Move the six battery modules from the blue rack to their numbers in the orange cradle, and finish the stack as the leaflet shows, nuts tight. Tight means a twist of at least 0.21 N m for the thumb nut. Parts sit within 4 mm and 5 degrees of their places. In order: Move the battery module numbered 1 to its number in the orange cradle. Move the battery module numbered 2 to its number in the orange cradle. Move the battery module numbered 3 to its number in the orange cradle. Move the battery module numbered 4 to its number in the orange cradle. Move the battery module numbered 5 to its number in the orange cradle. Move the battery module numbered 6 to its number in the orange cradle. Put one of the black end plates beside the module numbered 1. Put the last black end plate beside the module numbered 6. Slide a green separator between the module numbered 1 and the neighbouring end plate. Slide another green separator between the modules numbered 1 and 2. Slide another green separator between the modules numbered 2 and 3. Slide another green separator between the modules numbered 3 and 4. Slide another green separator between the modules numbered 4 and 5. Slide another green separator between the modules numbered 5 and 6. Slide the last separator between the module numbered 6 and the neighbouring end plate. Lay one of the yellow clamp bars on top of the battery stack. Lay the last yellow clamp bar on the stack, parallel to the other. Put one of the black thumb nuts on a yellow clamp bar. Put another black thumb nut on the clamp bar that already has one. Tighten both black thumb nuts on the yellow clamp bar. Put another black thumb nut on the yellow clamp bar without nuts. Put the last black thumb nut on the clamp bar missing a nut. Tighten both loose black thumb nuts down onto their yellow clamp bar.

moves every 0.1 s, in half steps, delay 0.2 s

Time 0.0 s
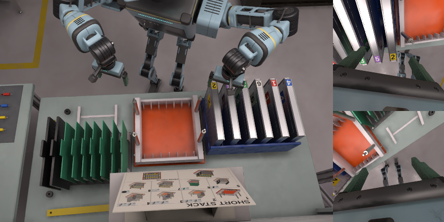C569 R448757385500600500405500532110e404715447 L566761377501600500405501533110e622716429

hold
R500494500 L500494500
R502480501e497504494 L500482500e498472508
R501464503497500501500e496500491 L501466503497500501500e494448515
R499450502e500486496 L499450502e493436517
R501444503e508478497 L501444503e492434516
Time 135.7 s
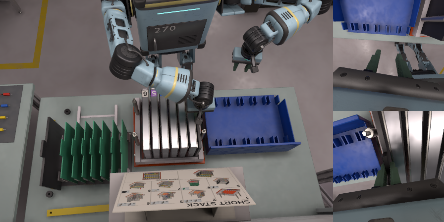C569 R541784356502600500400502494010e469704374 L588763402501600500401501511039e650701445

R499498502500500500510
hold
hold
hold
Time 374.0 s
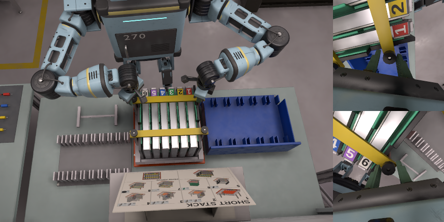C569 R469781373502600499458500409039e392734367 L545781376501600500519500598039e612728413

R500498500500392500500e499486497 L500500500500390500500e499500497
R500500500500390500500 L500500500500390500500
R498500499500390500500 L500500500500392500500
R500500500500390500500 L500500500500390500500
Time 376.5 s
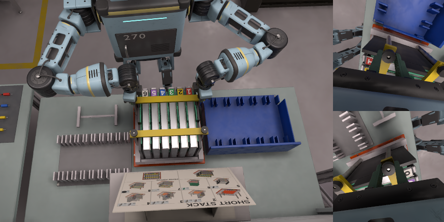C569 R469781372502600499510501599029e391727367 L545781377501600501514501401031e612731413

R500500500500600500504 L500500496498600499490
R500500500500610500500 L500500496500612500500
R500500500500610500500 L500500496500612500500e500492500
R501500498500610500500 L501500494499610502500
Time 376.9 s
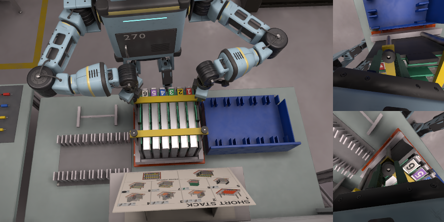C569 R469781373502600499568500574029e391728367 L545781377501600501452501412031e612731413

R501500498500610500500 L499500493499612502500
R501500498500610500500 L499500493497612501500
R498500499500610500500 L499500493497612501500
R498500499500610500500e498502499 L497500492499612502500e500492496
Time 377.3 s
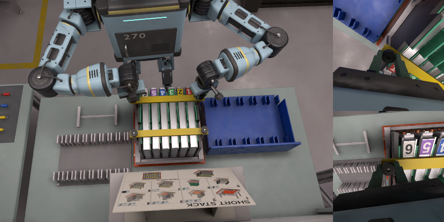C569 R469782373501600499600499501029e392730367 L545781377501600501403501474031e612730413

R498500499500610500500 L497500492500612500500
R498500499500610500500 L497500496498612499500
R498500499500610500500 L497500496497612501500
R498500499500610500500 L497500496500612500500
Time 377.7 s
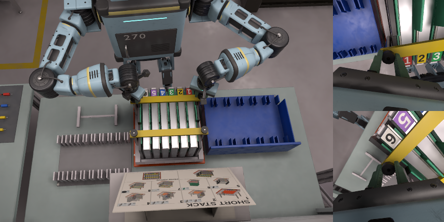C569 R469782373501600499569498428029e392731367 L545781377501600501416501554029e612729413

R498500499500612500500 L497500496500612500504e499492497
R498500499500610500500 L497500496499612502500
R498500499500610500500 L497500496499614502500
R498500499500612500500e499504502 L497500496500614500500
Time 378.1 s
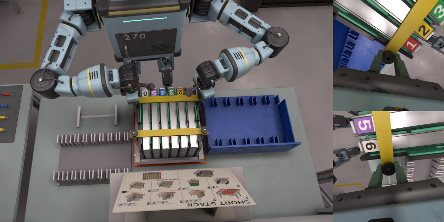C569 R469782372501600499495499400029e392733367 L545781377502600500481500598029e612728413

R497500501500610500500 L497500496500612500500
R499500502500610500500 L497500496500612500500
R499500502500610500500 L498500495500612500500e501494498
R499500502500610500500 L498500495502612501500
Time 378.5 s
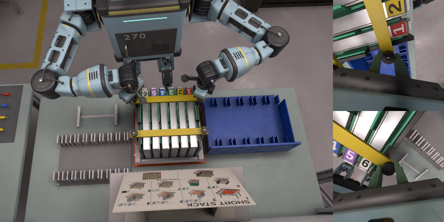C569 R469782372502600500423501436029e392735368 L545781377502600500559499580029e612728413

R499500502500610500500 L498500495502612501500
R499500502500612500500 L498500495499614502500
R499500502500610500500 L497500494499612502500e500494500
R501500503500610500500 L497500494499612502500
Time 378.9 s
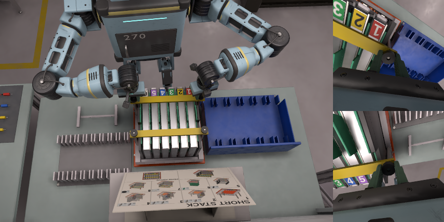C569 R469782372502600499401502513029e392738368 L545781377502600501599498511029e612727413

R501500503500610500500 L497500494499612502500
R501500503500610500500e503508499 L497500494499612502500
R502500501500586500500 L496500495499588502500
R502500501500542500500 L496500495499544502500
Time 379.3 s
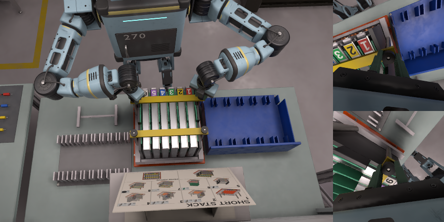C569 R469782372502600499442502581029e392740368 L546781377502600501576499435029e612727413

hold
hold
R502500501500498500510 L496500495499502502510
hold
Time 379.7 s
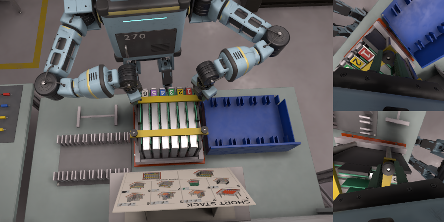C569 R469782372502600499458502591029e392740368 L546781377502600501562499422029e612727413

L497500496499500502500
R500500500500500500500
R500500500500492500500 L500500500500492500500
R500500500500454500500 L500500500500454500500e500494500
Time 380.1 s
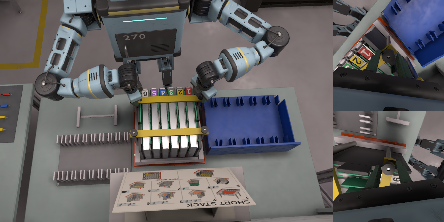C569 R469782372502600499458502591039e393740368 L545781376501600500562499422039e612727413

R498500499500414500500 L500500500500414500500
R498500499500394500500 L500500500500394500500
R499502502500390500500 L500502500500390500500
R500500500500390500500e499484497 L500500500500390500500
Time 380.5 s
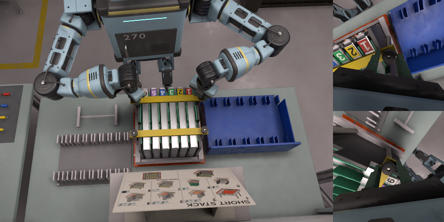C569 R469782372502600499417502556039e392739368 L545781376501600500593499464039e612727413

R500500500500390500500 L500500500498388499500
R500498500500390500500 L500500500498388499500e500498500
R500500500500390500500 L500500500500390500500
R500500500500390500500 L500498500500390500500
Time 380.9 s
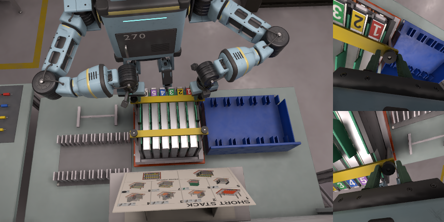C569 R469782373502600499402502479039e392736368 L545781376502600500590499544039e612727413

R500500500499390502500 L500500500500390500500
R500500500499390502500e502484496 L500500500500390500500e500500500
R500500500500390500500 L500500500500390500500
R500500500500390500500 L500500500500390500500
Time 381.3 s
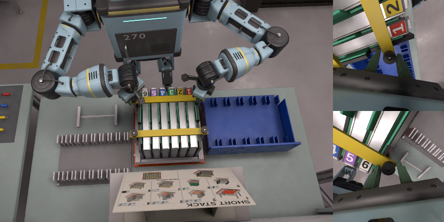C569 R469782373501600499449500414039e392734367 L545781376501600500530499595039e612728413

R500500500500388500500 L500500500500388500500
R500500500500388500500 L500500500500388500500e500500500
R500500500500390500500 L500500500500390500500
R500500500499390502500 L500500500500390500500
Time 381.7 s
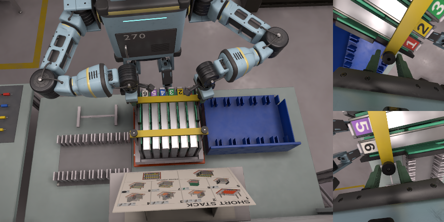C569 R469782373502600499529499404039e391732367 L545781376501600500450500586039e612729413

R501500498499392502500e501486498 L500500500500392500500
R501500498500392500500 L500500500500392500500
R500500500500390500500 L500500500500388500500e500500500
R497500501500390500500 L500502500500390500500
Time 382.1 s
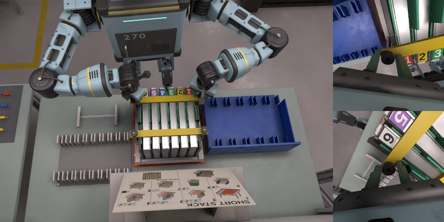C569 R469782372502600499590498455039e392730367 L545781376501600500403501523039e611730413

R500498500500390500500 L500500500500390500500
R500498500500390500500e499488497 L500500500500390500500
R500500500500388500500 L500500500500388500500e500500500
R500502500500390500500 L500500500500390500500
